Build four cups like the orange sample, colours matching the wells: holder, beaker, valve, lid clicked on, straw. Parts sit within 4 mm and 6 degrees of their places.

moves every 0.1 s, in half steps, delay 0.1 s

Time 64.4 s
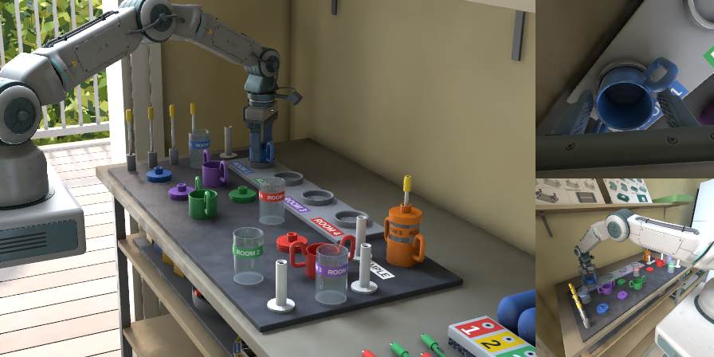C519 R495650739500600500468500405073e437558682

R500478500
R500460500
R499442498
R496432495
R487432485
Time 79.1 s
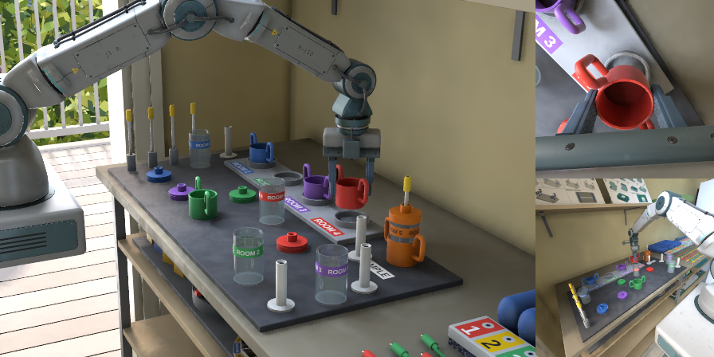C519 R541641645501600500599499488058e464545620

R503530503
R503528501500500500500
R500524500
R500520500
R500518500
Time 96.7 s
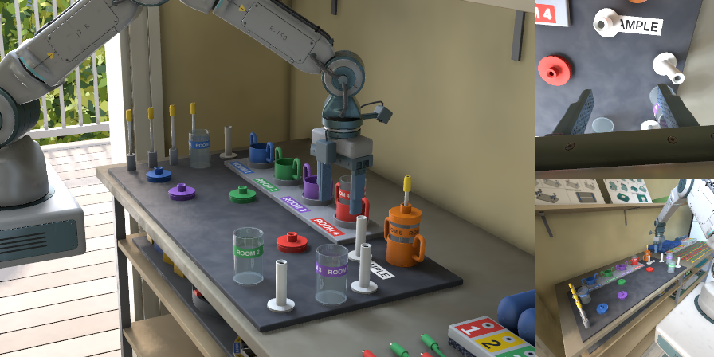C519 R530627590500600500556500417073e452527600

R480510397500518500500
R483508411500516500500
R486506433500512500500
R491504454500508500500
R496504476
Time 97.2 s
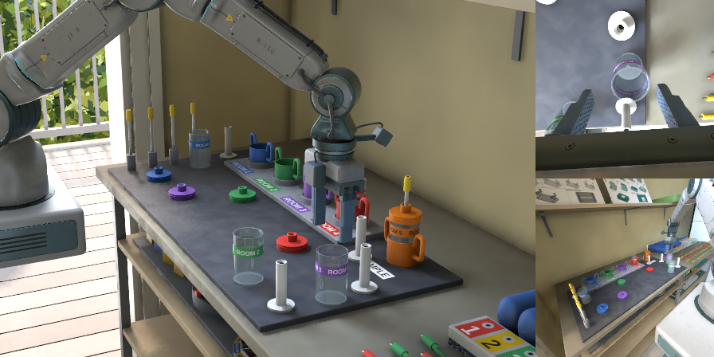C519 R525629567500600500544500410073e451528590

hold
hold
hold
R501510504
R504524505
R504540507
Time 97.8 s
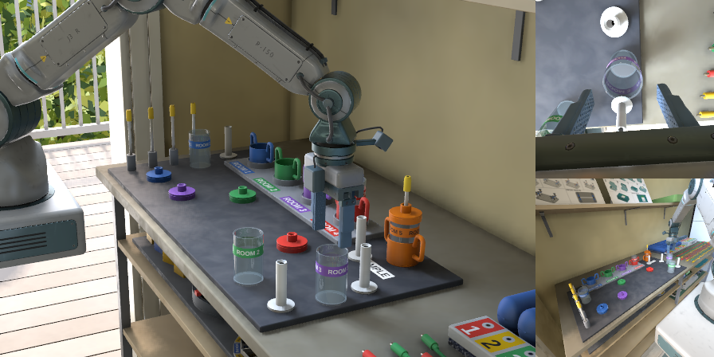C519 R525630566500600500543500410073e451529588

R504548505
R501542504
R501530502500502500477
R502514499
hold
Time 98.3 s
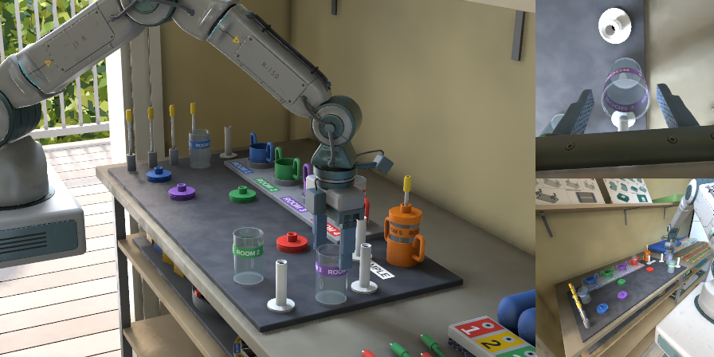C519 R526640567500600500543500410073e454534588

hold
hold
R498500501
hold
hold
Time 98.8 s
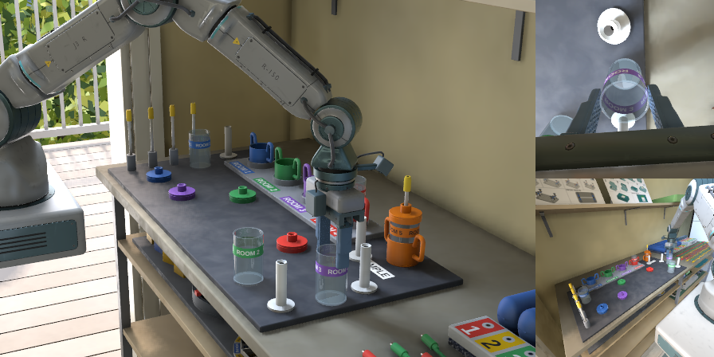C519 R526640567500600500543500410052e455534588

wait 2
R500488500
R499476504498498501500
R493464523498496501500
R485460549500494500500
R477460575500490500500
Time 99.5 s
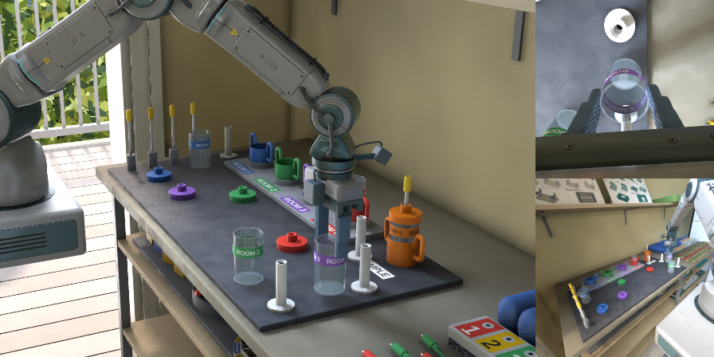C519 R525634571500600500545500411052e452529591

R472466592500486500500
R471472602500486500500
R472476604500486500500
R474480606500486500500
R474482606501486502500
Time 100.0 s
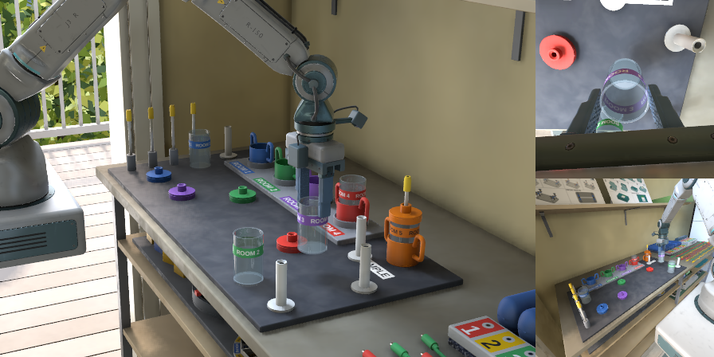C519 R518627594500600499554499416052e446520601

R477482607501486502500
R479482606500486500500
R481484608500486500500
R483486607500486500500
R488486609502486499500
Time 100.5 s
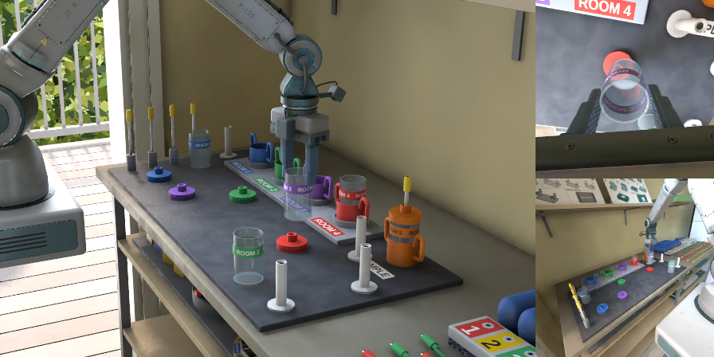C519 R513623622500600499564499424052e441515612

R490486609502486499500
R494488609501486502500
R501490609501488502500
R509490609500488500500
R515490607500488500500
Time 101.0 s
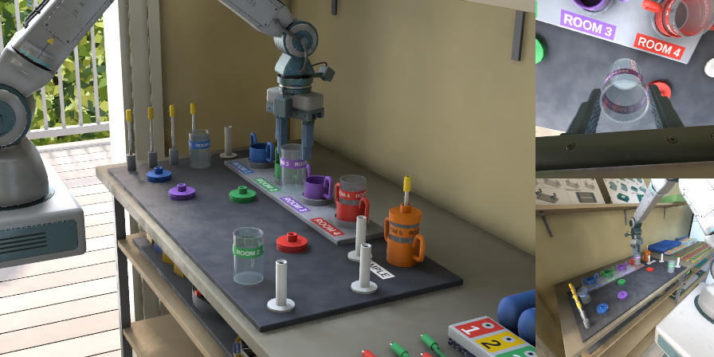C519 R512620650499600500573500432052e441516623

R526492603500488500500
R538494595502490499500
R544494576502494499500
R546496556
R537498534500498500500
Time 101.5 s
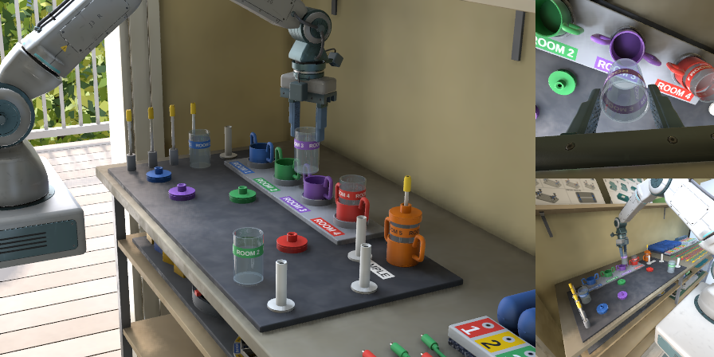C519 R522618674499600500578500438052e449527636

R525500519
R513500506
hold
hold
hold
R501512502499500498500
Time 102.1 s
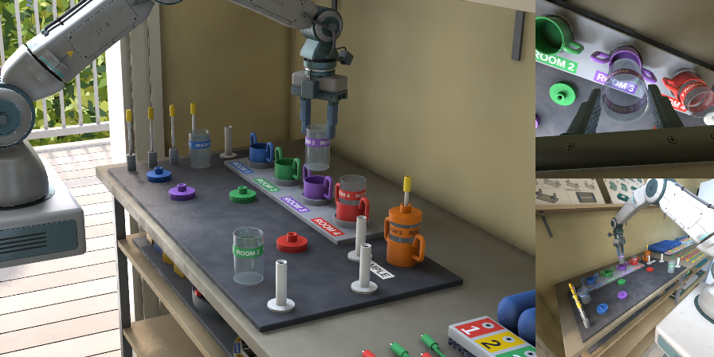C519 R525618677499600500579500438052e452531638

R501526504
R501534504
R501534502
R500530500
R500530500
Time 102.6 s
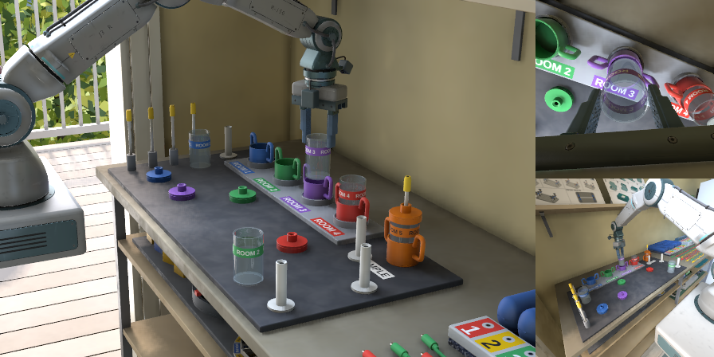C519 R526624677500600499579499438052e453533639

R500538500
R500548500
R500544500
R500532500
R500514500
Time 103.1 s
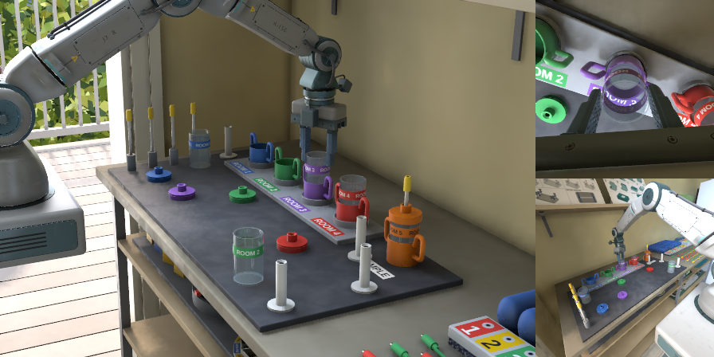C519 R526635677500600499579500438052e456538640

hold
hold
R500502500500500500514
hold
hold
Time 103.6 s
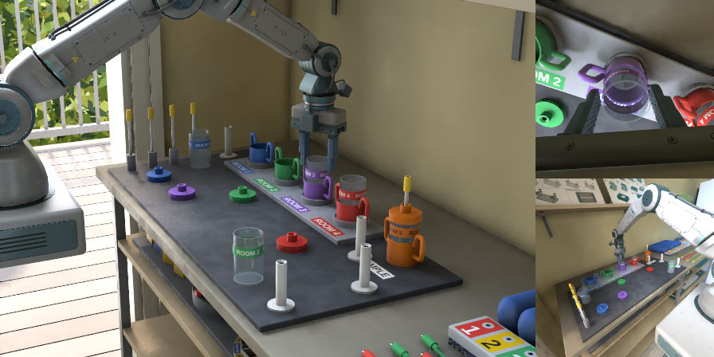C519 R526637677500600499579499438066e456538640

hold
R499492498
R499480498
R499466496
R497454492
R491456473501500502500
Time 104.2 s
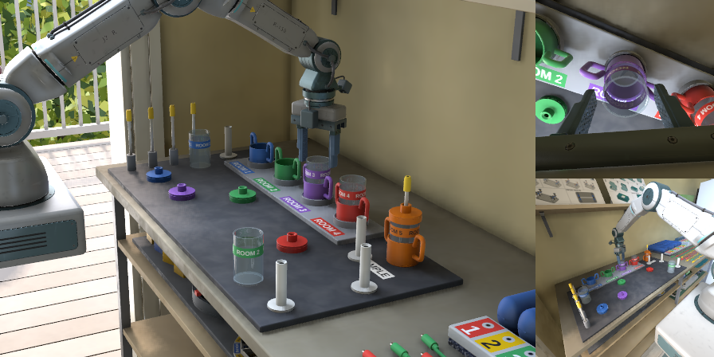C519 R526633677500600499579499438066e455536640

R479466444
R470478417500500500503
R463486403
R461494397500500500504
R463498396
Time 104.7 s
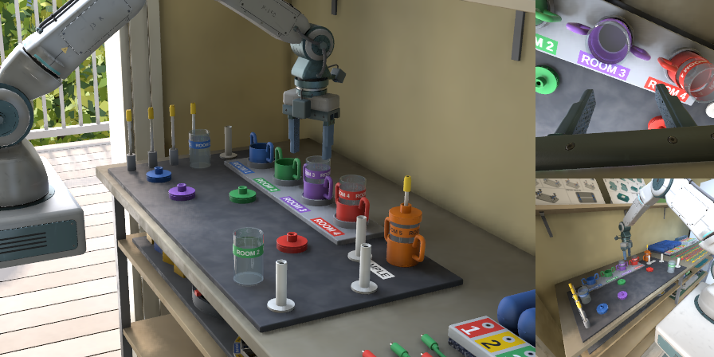C519 R519625659500600500579500438071e447522628

R463500394
R461502395
R461502395
R463504396
R463506396
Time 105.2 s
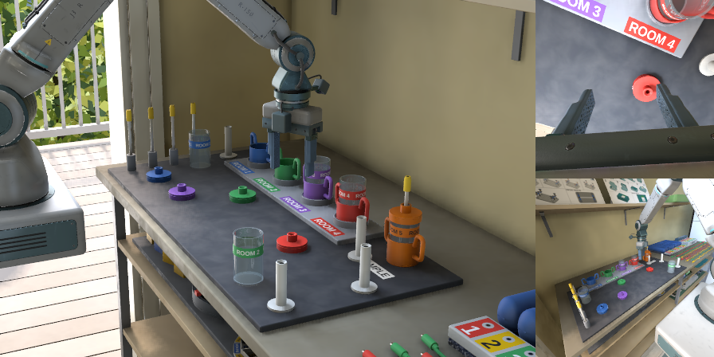C519 R510625635500600500579500438071e440515617

R461506397
R461506395
R461506395
R463508396
R464508398
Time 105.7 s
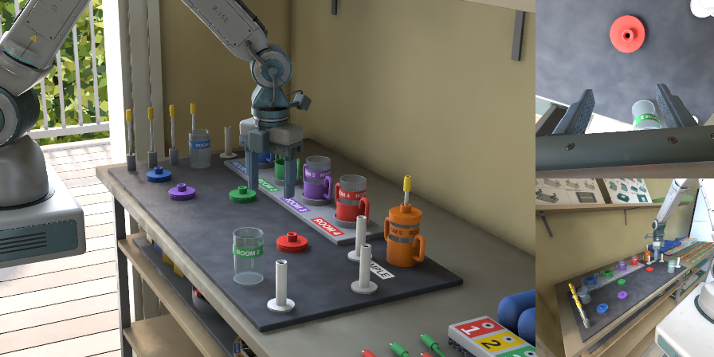C519 R499627606500600500579500438071e432509604

R465508406
R471506419
R478506440
R487504462
R491502480
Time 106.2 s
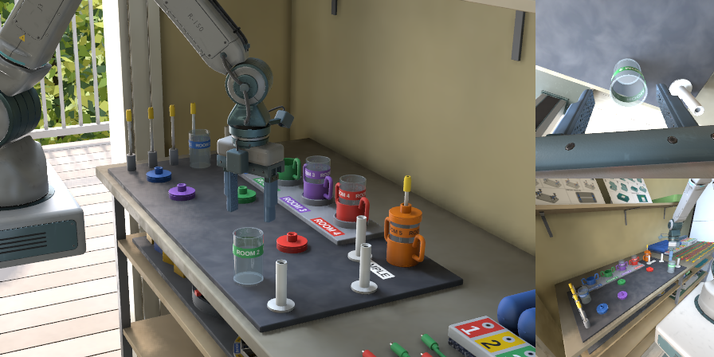C519 R491629586500600500579500438071e429508596

R497500492
hold
hold
hold
R501510502
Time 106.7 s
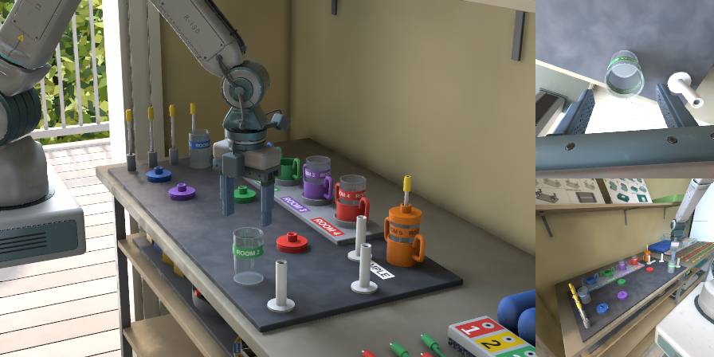C519 R490629584500600500579500438071e429508596

R503524503
R503542503
R503550503
R501542504
R501528502500500500479
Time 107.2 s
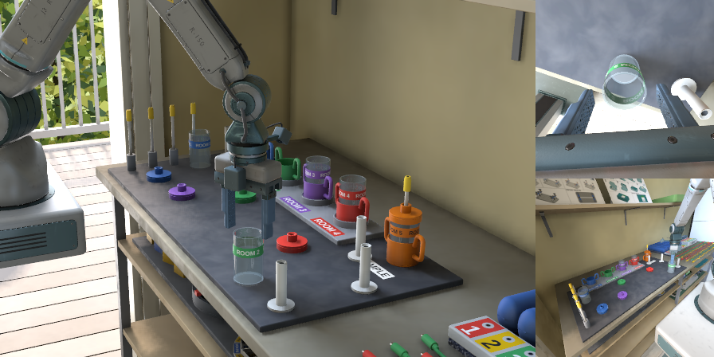C519 R491636584500600500579500438071e433511595

R500514500
hold
R500502500
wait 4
R500490500
R499476504
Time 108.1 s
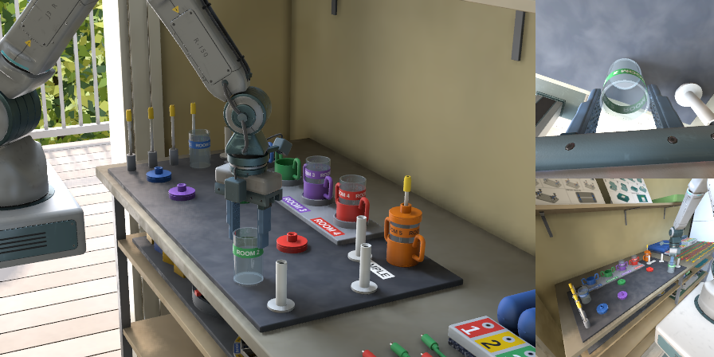C519 R491640585500600500579500438052e435513594

R498464526500508500500
R494460552500516500500
R493462580500524500500
R491468598500528500500
R492474608500530500500
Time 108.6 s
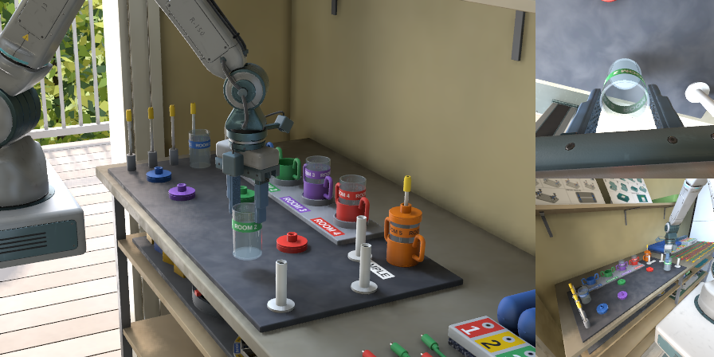C519 R490631599500600500568500427052e430507604

R492478610500532500500
R492480610500532500500
R494482609500532500500
R497482611502532499500
R499484610502532499500
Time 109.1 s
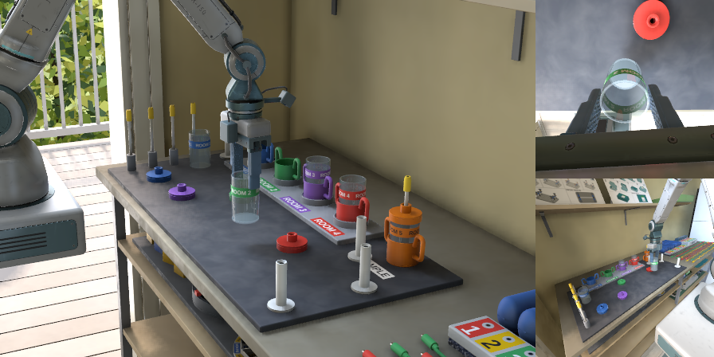C519 R489626625500600499548499412052e427505615

R501484609502530499500
R503486611500530500500
R505488610501530502500
R505488610501530502500
R510488611502530499500
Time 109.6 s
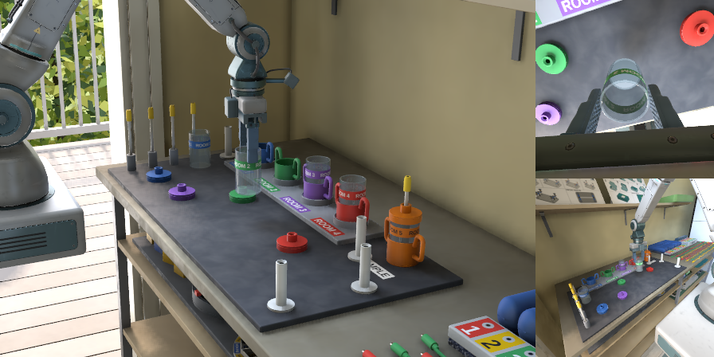C519 R489622653499600499522500403052e426507628

R511488610502530499500
R516488611502530499500
R520490609500528500500
R525492608500526500500
R533492605500526500500
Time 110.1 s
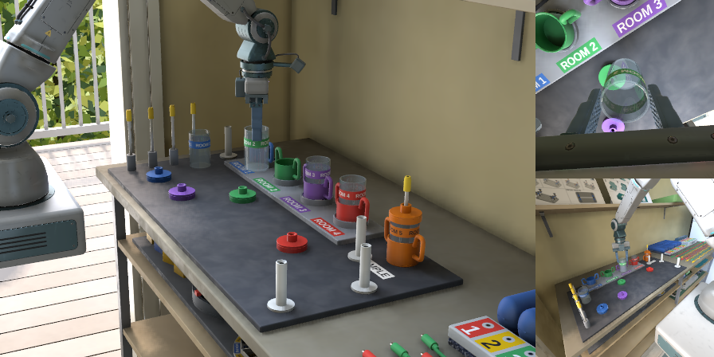C519 R494619682500600500496500400052e429512642

R542492600502524499500
R547492592502520499500
R552496573500514500500
R550498555500508500500
R539498535
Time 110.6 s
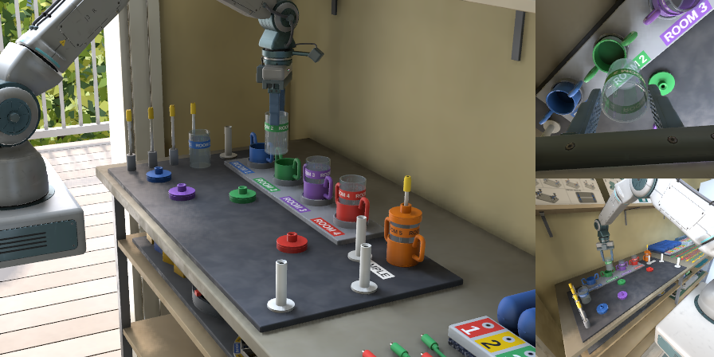C519 R505618704499600499479499402052e437526657

R525498519501502497500
R513498508
hold
hold
R499500498
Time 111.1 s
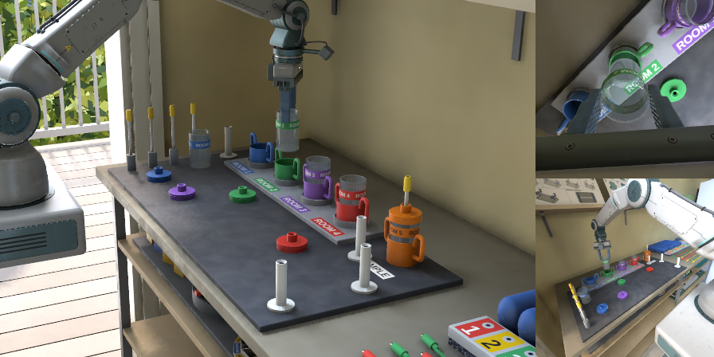C519 R510618708500600500478500403052e441533660

R499502498
R500512500
R500526500
R500536500
R499538498
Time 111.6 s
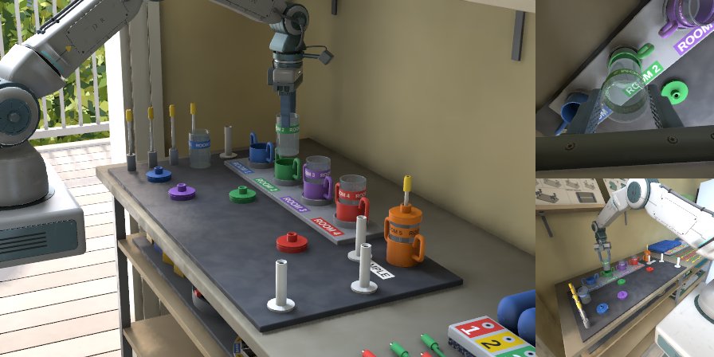C519 R510621708500600500478500403052e441534660

R499532498
R500528500
R500538500
R500550500
R500546500
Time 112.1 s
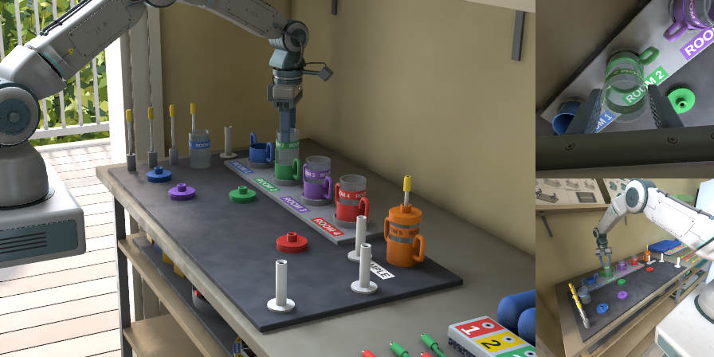C519 R510631708500600500478500403052e443537661

R500530500
R500514500
hold
R500502500501500502497
hold
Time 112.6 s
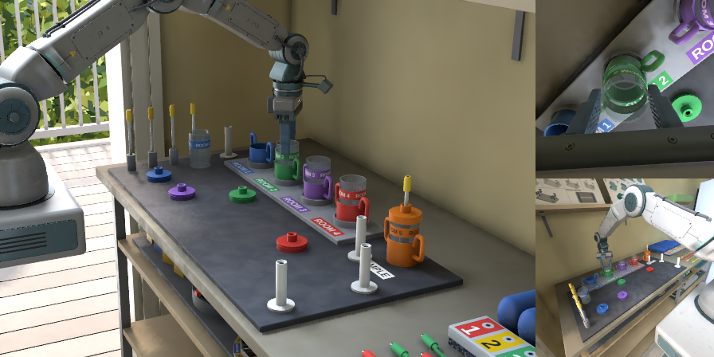C519 R510636708500600500478500403052e445540663

R500502500502500499500
hold
hold
hold
R500500500
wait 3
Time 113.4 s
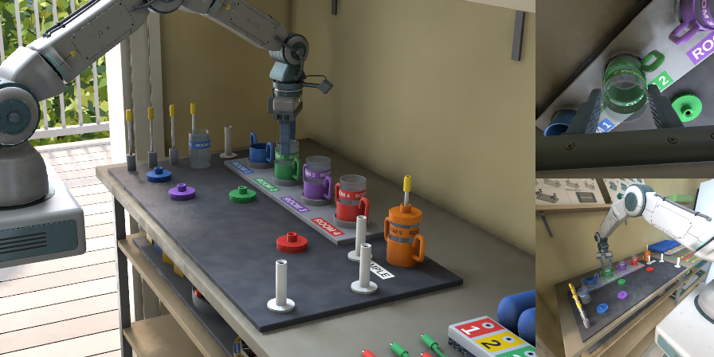C519 R510636708500600500478500403052e445540662

R500500500500500500514
hold
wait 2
R500496500
R500484500
R498470501
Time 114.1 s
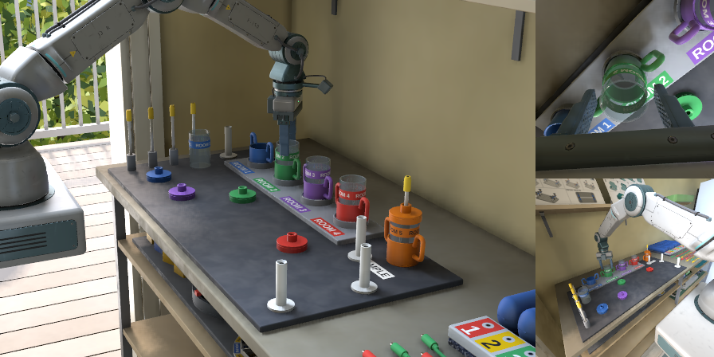C519 R510636708500600500478500403066e445540662

R496456501
R482452510500506500503
R457460529500516500500
R431476546500524500500
R417488555500528500500
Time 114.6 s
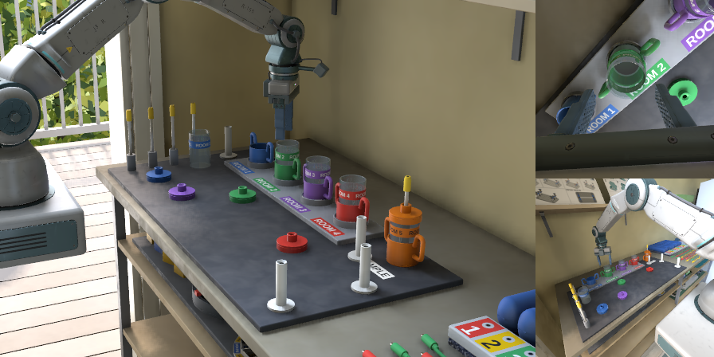C519 R504626712500600501471501404069e438533663

R412496559501530502504
R408502560501530502500
R408504560500530500500
R408506560500532500500
R410508559500532500500
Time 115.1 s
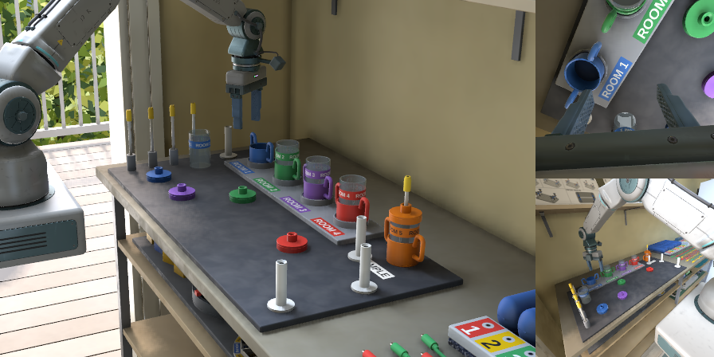C519 R481625727500600501446501416073e424528672

R412512559500530500500
R417512555500528500500
R429510547501524502500
R447508537501518502500
R464506525500512500500
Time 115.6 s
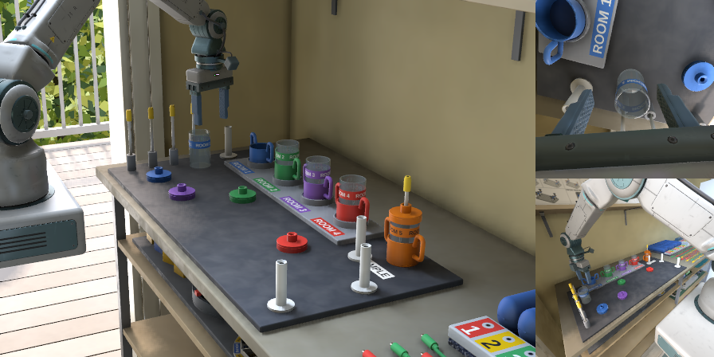C519 R462628740500600500428500430073e414529678

R477504514500508500500
R491500505
hold
hold
hold
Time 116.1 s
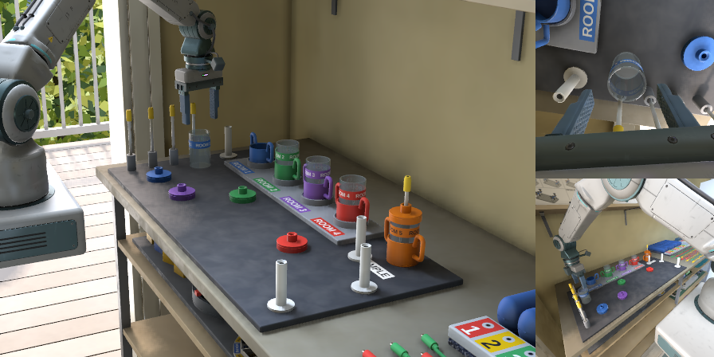C519 R457629744500600500424500435073e411530680

R497510499
R497524497
R495542497
R497550499
R497544499
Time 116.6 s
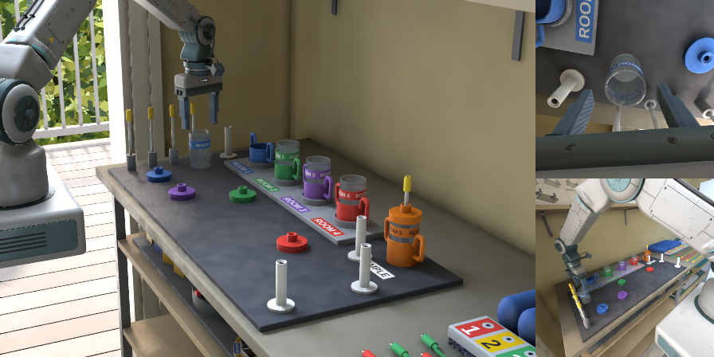C519 R457635744500600500424500435073e412532682

R499528498500500500477
R499512498
R500506500
hold
hold
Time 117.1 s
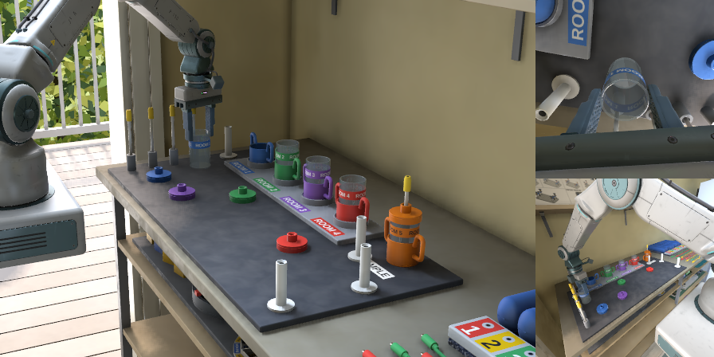C519 R457640744500600501424500435052e413534683

hold
R499494498
R501480497498498501500
R513456494500492500500
R530438488500486500500
R552434480500476500500
R570440477500470500500
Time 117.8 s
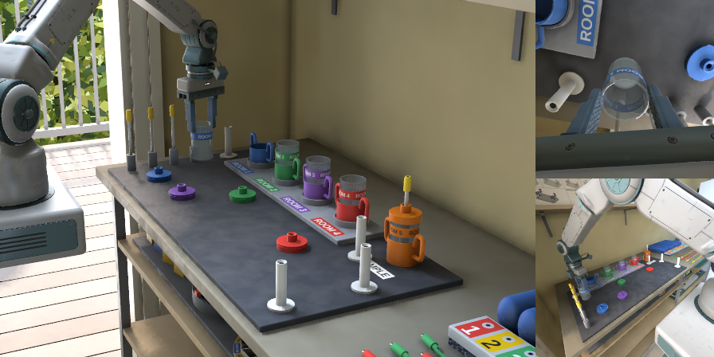C519 R459632742500600500428500431052e413531680

R583450477500466500500
R588458479500466500500
R591468489500470500500
R592474497500474500500
R580484505500482500500
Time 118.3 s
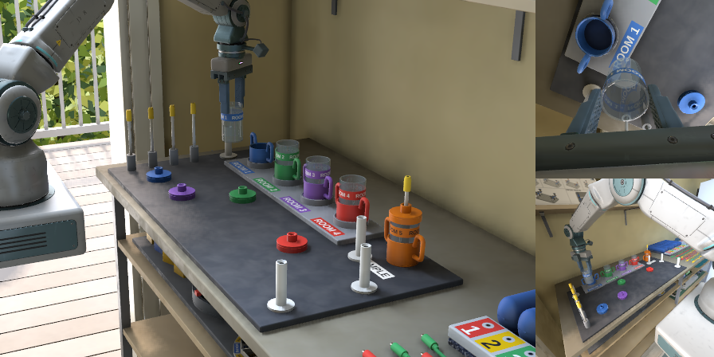C519 R482619737500600500451500413052e428535675

R565490510500490500500
R542496511500496500500
R526498508
R512500504
hold
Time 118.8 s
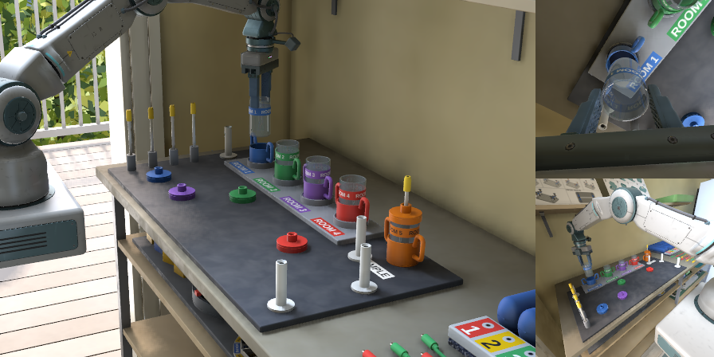C519 R494617739499600500458500409052e435544676

hold
hold
R498512501
R496526501
R496534501
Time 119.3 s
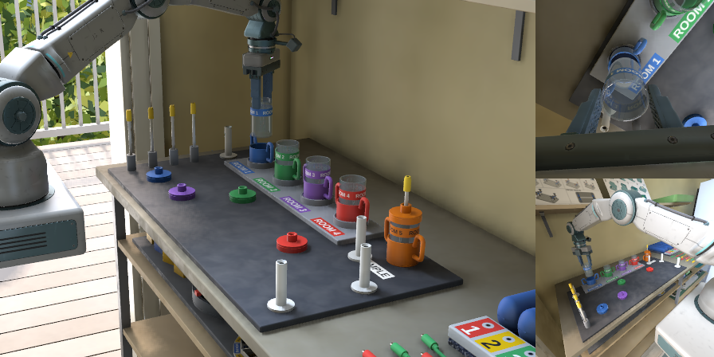C519 R495619739499600500458500409052e435545676

R498534501
R500530500
R500530500
R500538500
R500548500
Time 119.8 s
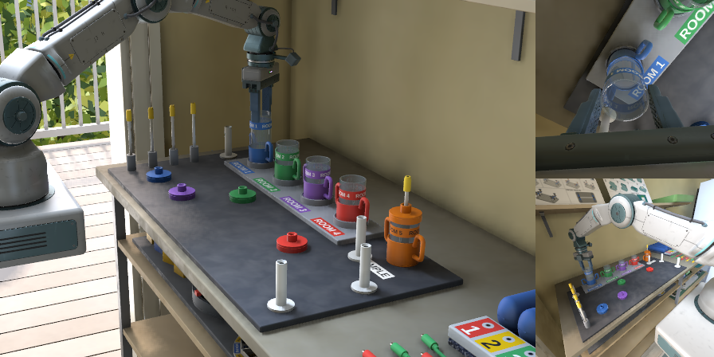C519 R494628740499600500458500409052e436548678

R500544500
R500530500
R500514500
R500504500
hold
